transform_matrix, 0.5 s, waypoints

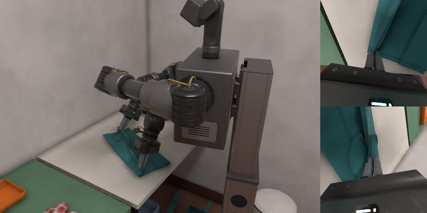R 514 -178 81, 35 50 -79, 45 65 61, 4. L 310 47 45, 20 25 -95, -58 -74 -33, 4. Base. Camera -73 954 764, 28 -87 -40, -95 -31 1
right matrix: -0.821 0.451 0.351 0.514 0.571 0.647 0.504 -0.178 0.000 0.614 -0.789 0.081; gripper: 0.004
left matrix: 0.785 -0.584 0.204 0.310 -0.619 -0.744 0.253 0.047 0.004 -0.325 -0.946 0.045; gripper: 0.004
base: 0.000 0.000 0.000

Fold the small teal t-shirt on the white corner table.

right matrix: -0.781 0.494 0.383 0.503 0.625 0.616 0.479 -0.191 0.000 0.614 -0.790 0.050; gripper: 0.006
left matrix: 0.786 -0.582 0.208 0.307 -0.618 -0.738 0.271 0.042 -0.004 -0.342 -0.940 0.034; gripper: 0.006
